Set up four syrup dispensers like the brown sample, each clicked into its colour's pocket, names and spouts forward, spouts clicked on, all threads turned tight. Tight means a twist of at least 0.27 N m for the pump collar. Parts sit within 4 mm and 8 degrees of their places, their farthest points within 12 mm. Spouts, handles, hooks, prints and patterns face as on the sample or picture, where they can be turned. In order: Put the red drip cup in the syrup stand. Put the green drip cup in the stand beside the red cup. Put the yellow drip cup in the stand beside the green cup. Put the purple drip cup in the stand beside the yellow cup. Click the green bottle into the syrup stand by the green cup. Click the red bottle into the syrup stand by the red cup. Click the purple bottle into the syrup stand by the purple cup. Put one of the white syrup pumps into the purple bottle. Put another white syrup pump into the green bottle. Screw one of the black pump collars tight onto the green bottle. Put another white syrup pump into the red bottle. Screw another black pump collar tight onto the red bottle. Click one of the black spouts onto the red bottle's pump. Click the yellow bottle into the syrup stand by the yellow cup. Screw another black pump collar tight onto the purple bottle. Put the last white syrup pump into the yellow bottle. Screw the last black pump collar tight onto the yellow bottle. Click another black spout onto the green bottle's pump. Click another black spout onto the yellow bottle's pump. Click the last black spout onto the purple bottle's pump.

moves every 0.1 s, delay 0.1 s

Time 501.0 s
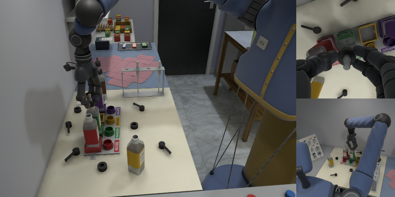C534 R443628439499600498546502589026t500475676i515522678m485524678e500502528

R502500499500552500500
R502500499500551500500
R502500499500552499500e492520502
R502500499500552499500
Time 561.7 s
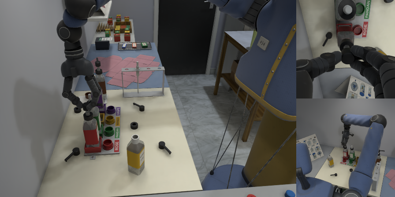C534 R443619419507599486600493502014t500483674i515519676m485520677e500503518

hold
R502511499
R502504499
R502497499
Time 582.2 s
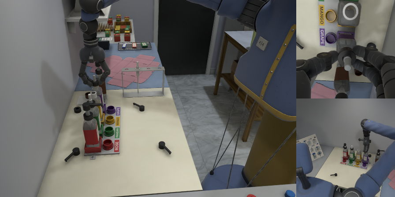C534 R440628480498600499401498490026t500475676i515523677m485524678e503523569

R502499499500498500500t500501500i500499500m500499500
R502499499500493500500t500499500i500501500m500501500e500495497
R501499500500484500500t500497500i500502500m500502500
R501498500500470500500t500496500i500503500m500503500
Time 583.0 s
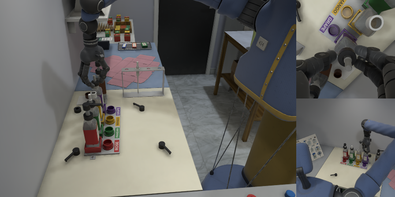C534 R440628481500600497436498423034t500471676i515527678m485528678e504516568

R500498500500451501500t500499500m500501500e501490493
R500498500500450501500i500501500
R500498500499450500500e501489492
R500498500499449500500
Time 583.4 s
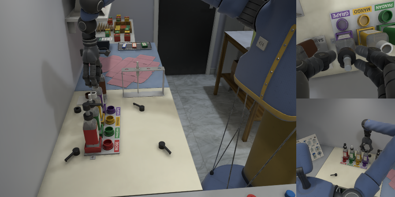C534 R440629481501600497503497400036t500470676i515529678m485529678e505511566

R500497500499449501500
R500498499499450501500e501489489
R500498499499450501500
R500498498499450501500
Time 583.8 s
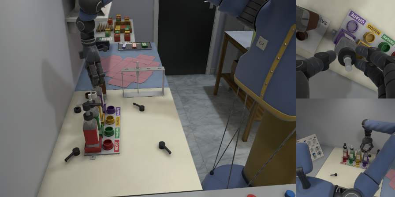C534 R439628481503600497569496427037t500470676i515529678m485529678e506505562

R501498499500449501500e501487485
R500497499499449501500
R500497498499448501500e502485483
R500498498499449501500
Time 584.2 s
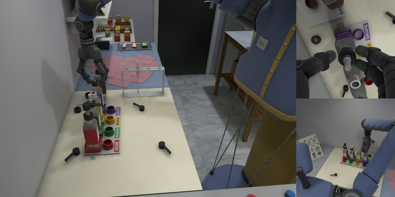C534 R439628481504600498600496493037t500470676i515529678m485529678e507499556

R501498498499447501500
R502498498499446501500e504484483
R502498498499446502500
R502498498499447502500
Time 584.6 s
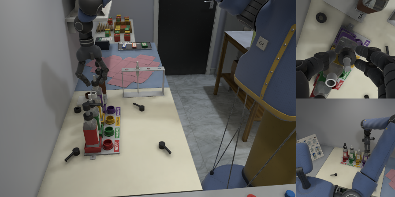C534 R439628480503600500576498565037t500470676i515529678m485529678e510491549

R502498498498448501500
R502498498498449501500e501496493
R502498499499451501500e499501499
R503498500499450501500e498503501
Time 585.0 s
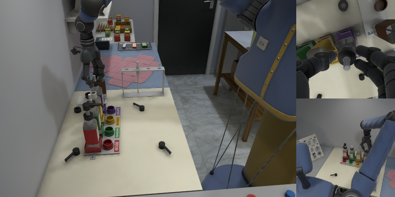C534 R439628480502600500512500599037t500470676i515529678m485529678e511487547

R503498499499450501500e499503502
R503498499498451501500e499504503
R503498499499458501500e497508507
R502498500499468501500e494514512
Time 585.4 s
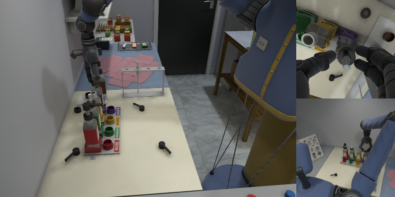C534 R440628480501600499446502584037t500470676i515529678m485529678e511487548

R502499500499482501500
R501499500500493500500e496508504
hold
R501498498500500500500
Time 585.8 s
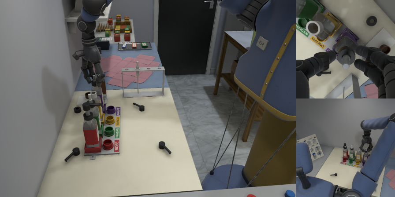C534 R440628480501600499433502574037t500470676i515529678m485529678e510490551

Rt500502500i500498500m500498500
Rt500510500i500490500m500489500
R502499500500501500500t500502500i500498500m500498500e496510503
R502499500500506500500t500505499i500496499m500496499e495512506
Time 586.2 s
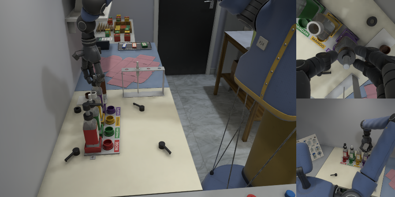C534 R440628480501600498433502574028t500474677i515524678m485525679e510491552

R501499500500513500500t500508497i500495498m500493497
R501498499500527500500t500508497m500494498
R501499499500542500500t500507498
R501499499500550500500t500508498i500495499m500495499
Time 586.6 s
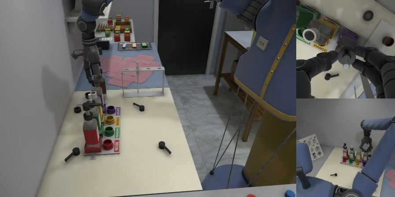C534 R440628480501600498465502594026t500475676i515523678m485524678e509496557

R501499499501553500500t500509497i500494498m500494498
R501499499501552500500m500493498e494517506
R501499499500551500500i500493498
R501499500500551500500
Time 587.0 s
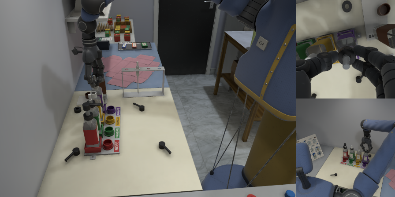C534 R440628480499600498539502592026t500475676i515523678m485524678e507503561

R502499500500550500500e494516504
R502499500500550500500
R502499499500550500500
R502499500500551500500e495514502
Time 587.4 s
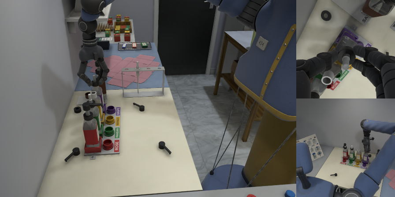C534 R439628480498600499590502543026t500475676i515523677m485523677e505509564

R502499500500551500500
R502499499500551499500
R502499499500551499500
R502499499501550500500e495513499
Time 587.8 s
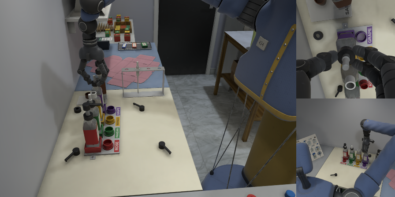C534 R439628480498600500596502472026t500475676i515522677m485523677e504514565

R502499499501550500500
R502499499500550500500e496512500
R502499499500550500500
R503499499500550500500
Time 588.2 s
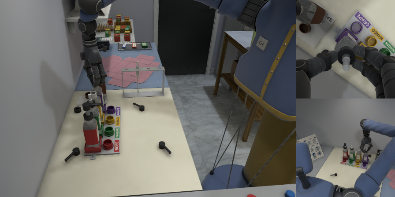C534 R440628481499600502552502415026t500475676i515522677m485523677e503518566

R503499499500550500500e496513500
R502499499500551500500
R502499499500550500500
R502499498500549500500e497512501
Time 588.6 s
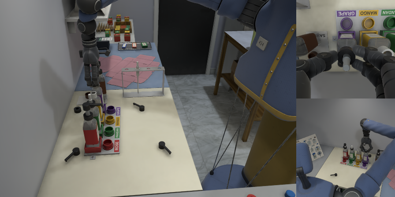C534 R440628481500600502483502402026t500475676i515522677m485523677e501523566

R502499498500549500500
R502499498500547500500e498508500
R502499498500547500500e499504500
R502499498500549500500
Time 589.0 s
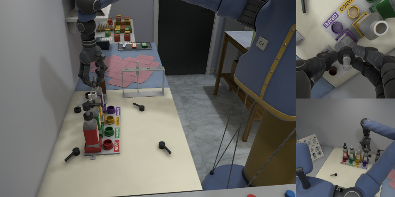C534 R440628481501600501424502435026t500475676i515522677m485523677e501525567

R502499498500547500500e499506502
R502499499499539500500e501495500
R502498499500527500500e503486497
R502498498500514500500
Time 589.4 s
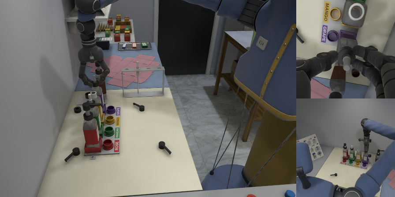C534 R440628480502600500401502487026t500475676i515523677m485523677e501523567

Ri500495499m500495499
Rt500509497m500494498
Ri500494498
Rt500506498i500496499m500496499
